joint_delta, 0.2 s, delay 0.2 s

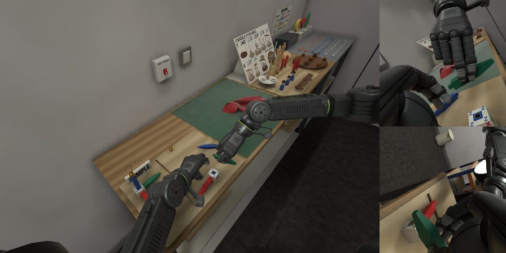R joints 65 25 -83 91 98 -49 -79, 478 59 944, 31 28 -91, -55 83 6, 11, tips 12 26 104, 20 49 105, 5 50 105, -8 34 51, -17 33 46. L joints 15 56 -37 112 85 -26 -26, 470 141 937, 20 -45 -87, -62 62 -47, 31, tips 13 -18 105, 20 -61 106, 5 -61 105, -9 -34 55, -18 -33 50. Torso joints 792. Camera 151 293 1460, 70 -25 -67, -40 -91 -7

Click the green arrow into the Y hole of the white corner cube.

R447538425610356604634489t502512497i499494498m499495498r500500498l500500498 L530402458465355488584501t500500500r500500500l500500500
